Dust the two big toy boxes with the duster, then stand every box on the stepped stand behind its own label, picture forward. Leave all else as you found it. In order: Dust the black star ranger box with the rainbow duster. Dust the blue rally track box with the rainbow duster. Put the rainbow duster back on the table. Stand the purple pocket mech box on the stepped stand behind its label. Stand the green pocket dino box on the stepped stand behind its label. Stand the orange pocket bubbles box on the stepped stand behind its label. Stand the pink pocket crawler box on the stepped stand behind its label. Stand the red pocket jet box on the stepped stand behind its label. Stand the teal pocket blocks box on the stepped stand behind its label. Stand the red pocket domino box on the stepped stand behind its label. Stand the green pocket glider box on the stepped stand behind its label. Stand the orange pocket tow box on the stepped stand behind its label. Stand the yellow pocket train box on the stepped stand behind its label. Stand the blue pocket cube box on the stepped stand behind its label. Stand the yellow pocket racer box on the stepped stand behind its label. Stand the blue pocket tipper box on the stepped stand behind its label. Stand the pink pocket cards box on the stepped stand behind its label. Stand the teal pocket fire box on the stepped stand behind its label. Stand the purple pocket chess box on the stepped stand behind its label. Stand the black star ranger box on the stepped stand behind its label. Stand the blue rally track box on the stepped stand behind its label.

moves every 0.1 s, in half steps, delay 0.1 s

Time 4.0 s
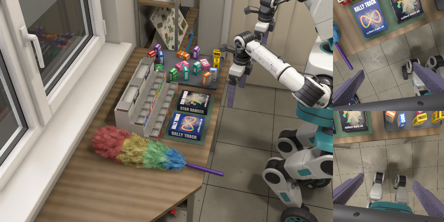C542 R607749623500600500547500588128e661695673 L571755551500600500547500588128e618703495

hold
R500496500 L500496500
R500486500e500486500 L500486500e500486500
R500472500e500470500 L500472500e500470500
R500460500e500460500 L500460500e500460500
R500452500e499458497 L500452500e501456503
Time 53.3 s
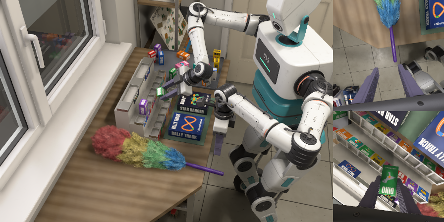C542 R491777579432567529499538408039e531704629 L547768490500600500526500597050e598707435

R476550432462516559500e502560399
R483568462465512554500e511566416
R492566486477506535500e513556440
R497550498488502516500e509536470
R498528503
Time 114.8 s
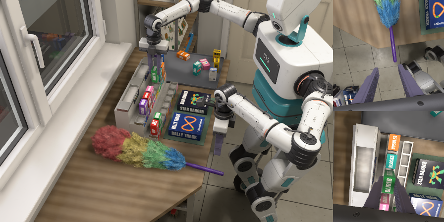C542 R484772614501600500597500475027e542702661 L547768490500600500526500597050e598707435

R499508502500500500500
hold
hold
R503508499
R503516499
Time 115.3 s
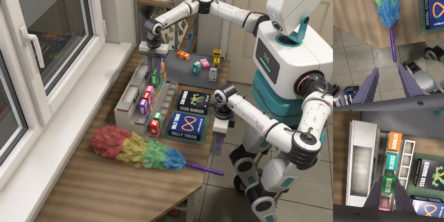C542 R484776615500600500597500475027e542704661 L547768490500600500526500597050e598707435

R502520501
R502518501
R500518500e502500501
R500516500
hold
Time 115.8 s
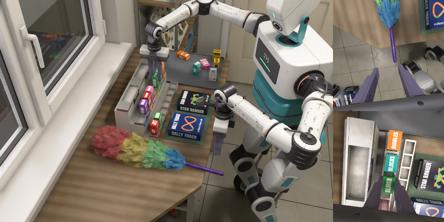C542 R484780615500600500597500475027e542705662 L547768490500600500526500597050e598707435

R500502500
hold
hold
R500500500500500500511
hold
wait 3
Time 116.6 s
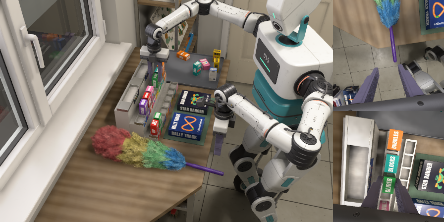C542 R484781615500600500597500475038e542705661 L547768490500600500526500597050e598707435

hold
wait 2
R500478500500500500510
R499456502
R503440507502498501500
R508440519503494502500
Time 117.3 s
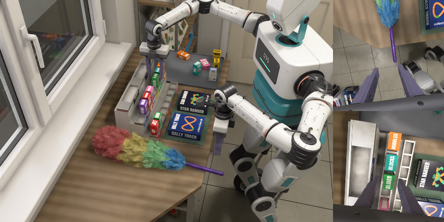C542 R484775615500600500597500475048e542704662 L547768490500600500526500597050e598707435

R517462545504484505500
R530488574507474509500
R540506594511468509500
R543514603513464510500
R544518606514462508500
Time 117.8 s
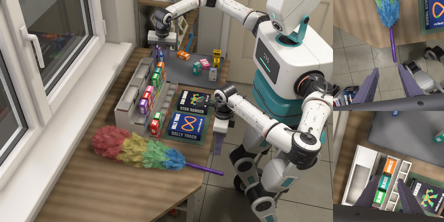C542 R492769633492599507600508496048e552702674 L547768490500600500526500597050e598707435

R545518608515462506500
R545518608516462508500
R545518608516464508500
R545518608517464506500
R543516607520464505500
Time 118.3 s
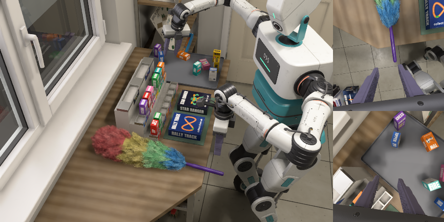C542 R504774662480597515593514533048e577711693 L547768490500600500526500597050e598707435

R544516606521464503500
R546516607521464503500e603546515
R545518608521466503500e601548507
R542520605521466503500e599540499
R541530599522468502500e588528492
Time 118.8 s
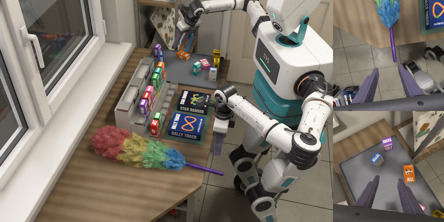C542 R516779692469592525576509565048e605722699 L547768490500600500526500597050e598707435

R536546587521472501500
R525568559515482502500
R514582532509490501500e524506496
R506570513
R501548503
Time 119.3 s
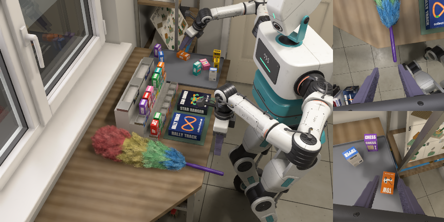C542 R523793709462588530562500578048e622727697 L547768490500600500526500597050e598707435

R500524500
hold
hold
hold
hold
R501522498
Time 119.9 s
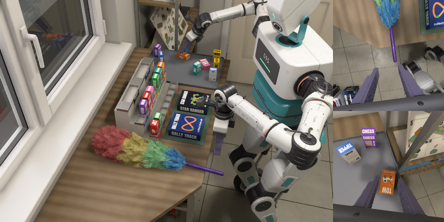C542 R523800709462588530562500578048e621727697 L547768490500600500526500597050e598707435

R501544498e493504500
R500550500
R497542501
R500526500500498500500
hold
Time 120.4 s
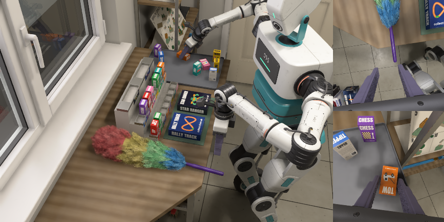C542 R523810709462588530562500578048e619727698 L547768490500600500526500597050e598707435

hold
hold
R501500498500500500497
R501500498500500500496
R500500500
hold
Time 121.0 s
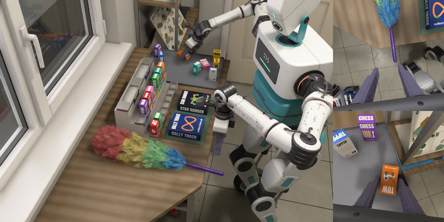C542 R523811709462588530562500579048e619727698 L547768490500600500526500597050e598707435

R500500500500500500497
R500500500
R500500500500500500497
hold
hold
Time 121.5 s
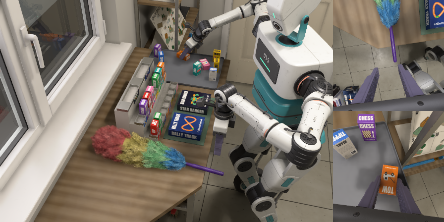C542 R523811709462588530562500579040e619727698 L547768490500600500526500597050e598707435

hold
R500476500
R500450500
R500424500
R500410500
R500424500e513500498
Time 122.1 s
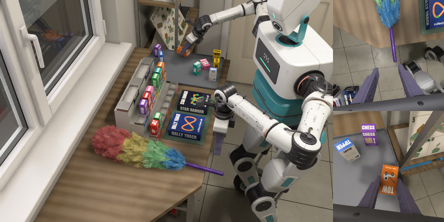C542 R523801709462588530562500579039e621725697 L547768490500600500526500597050e598707435

R500446500e505506499
R499472502
hold
hold
hold
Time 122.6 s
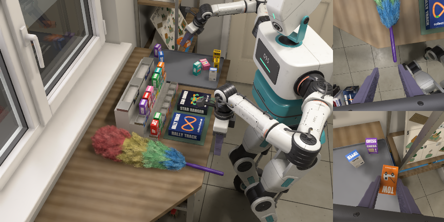C542 R523788709462588530562500579039e623726697 L547768490500600500526500597050e598707435

hold
R494500475495514509500
R487500448487528518500
R479500418479542527500e491518499
R473502397471552534500e477520500
R469502388466556538500e466514503
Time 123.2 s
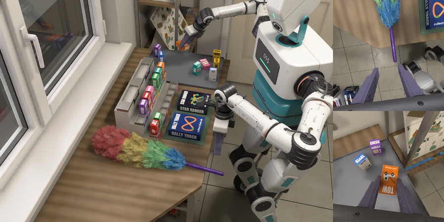C542 R520788699457585530575515565039e622727697 L547768490500600500526500597050e598707435

R470502387463558538500e455506506
R472500390461554537500e442502503
R474500396461550535500e431490503
R476502404463548531500
R476500411464544530500
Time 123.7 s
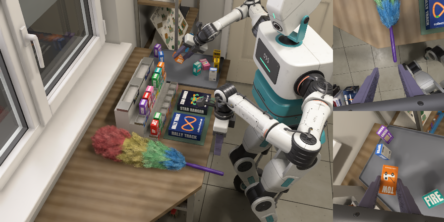C542 R513789668444578528582556510039e607728698 L547768490500600500526500597050e598707435

R479500415464540530500
R479500411461540530500e372436468 Le501500498
R476502404458542531500e365464452
R475504394454542531500e370498436
R473502386447546534500e374518422
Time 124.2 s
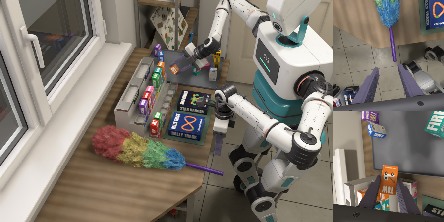C542 R507789644434570527557571459039e574713691 L547768490500600500526500597050e598707435

R471502380443546536500e380528405 Le501502498
R471500378441546537500e394536390
R471498378438544537500e413544388
R471500380438542537500e430544388
R473502386440538534500e441526381
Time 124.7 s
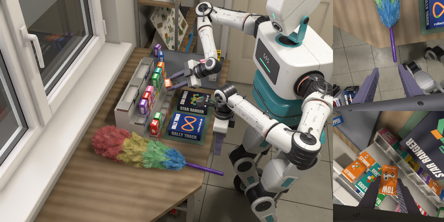C542 R500789615424560524513551415039e544721664 L547768490500600500526500597050e598707435

R476504397445532530500e453508383
R481510419455524524500e468498402
R489522452473514514500e483500431
R493526480487506506500e492500463
R499518495
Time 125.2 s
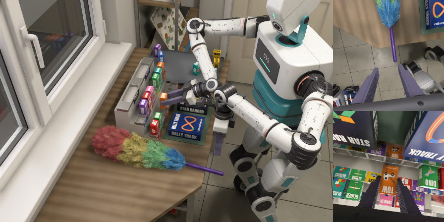C542 R493792587416549522476502403039e533725637 L547768490500600500526500597050e598707435

hold
hold
hold
R499510502
R499520502e498500487
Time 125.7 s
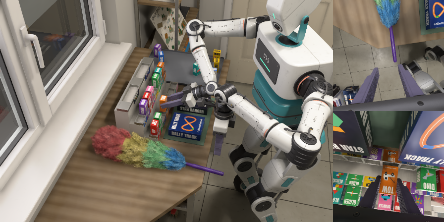C542 R493794587415549522475500403039e532725635 L547768490500600500526500597050e598707435

R500526500e497498482
R498522499e498500480
R500514500
hold
hold
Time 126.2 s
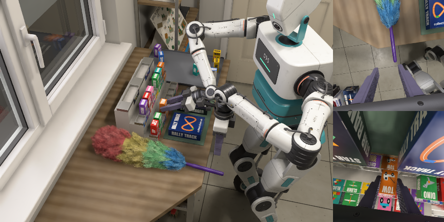C542 R493799587415548522475500403039e532725632 L547768490500600500526500597050e598707435

R502502501500500500511
hold
hold
hold
hold
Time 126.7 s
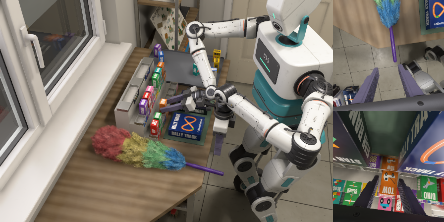C542 R493800587415548522475500403050e532725632 L547768490500600500526500597050e598707435

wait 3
R514484497
R533466492
R545452487501500498500e494468483
R546446490500500496500
R535450507497502486500
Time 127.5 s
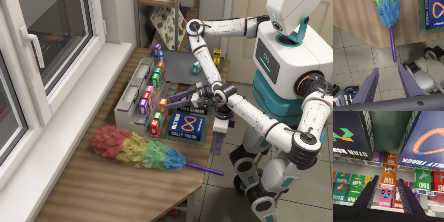C542 R500791585416549521476500403050e531722630 L547768490500600500526500597050e598707435

R526462534494502475500
R530480567491500460500
R542496593487500448500
R551504605486502445500
R554508609485502447500
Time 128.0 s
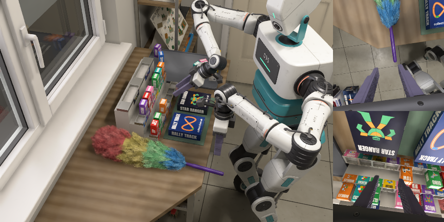C542 R510785601438576517475501403050e538710655 L547768490500600500526500597050e598707435

R553508611487500452500
R550504611488500458500
R547504612491500464500
R543504615494500471500
R542502616496500479500
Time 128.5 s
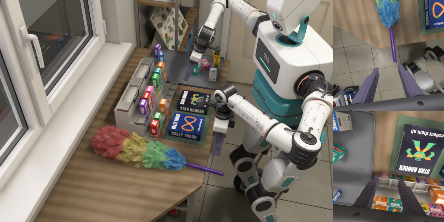C542 R524786631472596506475499403050e573711691 L547768490500600500526500597050e598707435

R542500616498500485500e624540530
R547500612500500488500e616544516
R556500608500500488500e614544505
R564500604500500488500e610540496
R570500600500500488500e605530488
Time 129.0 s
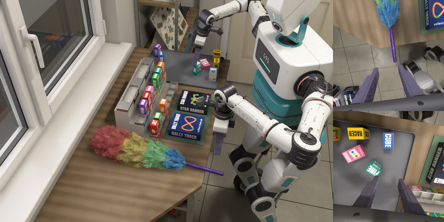C542 R537786661485599503475499403050e608723699 L547768490500600500526500597050e598707435

R575500596500500488500e597526481
R580500592500500488500e589520476
R583500591499500490500e579510473
R582502589499500490500e568504473
R572504578499500490500e552488480
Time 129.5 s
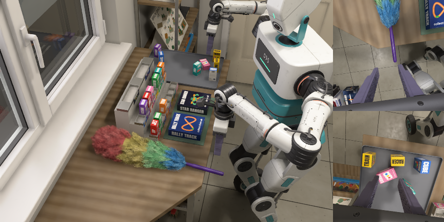C542 R556786685494600501475499403050e634730693 L547768490500600500526500597050e598707435

R557508564501500491500e539482486
R536520540501500494500e520494491
R516528519
R505522508501500498500
hold
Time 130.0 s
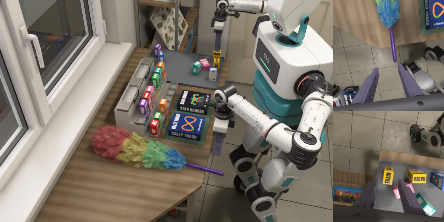C542 R570791699500600500475500403050e644728689 L547768490500600500526500597050e598707435

R500500500
hold
R500504500500500500484
R498522499
R498542499
R500550500e502514497
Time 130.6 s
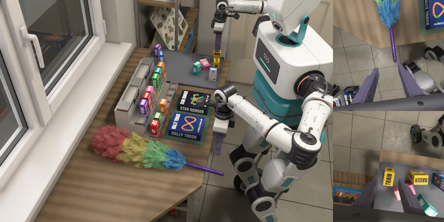C542 R570793699500600500475500403050e644728689 L547768490500600500526500597050e598707435

R500546500
R500526500
hold
R500500500
hold
R500500500500500500497
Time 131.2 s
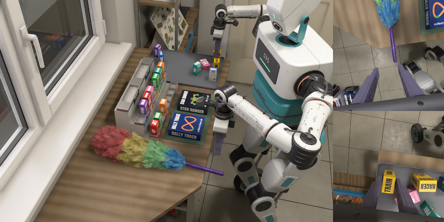C542 R570802699500600500475500403034e644730689 L547768490500600500526500597050e598707435

R500500500500500500496
hold
hold
R500500500500500500497
hold
R500500500500500500497
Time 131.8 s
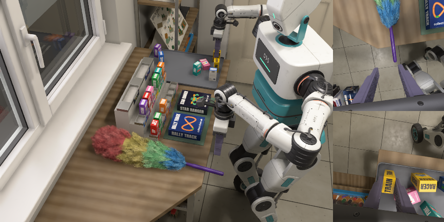C542 R570802699500600500475500403027e644730689 L547768490500600500526500597050e598707435

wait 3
R500476500
R500450500
R500424500e501488503
R500410500e497480505
R500422500e498462508
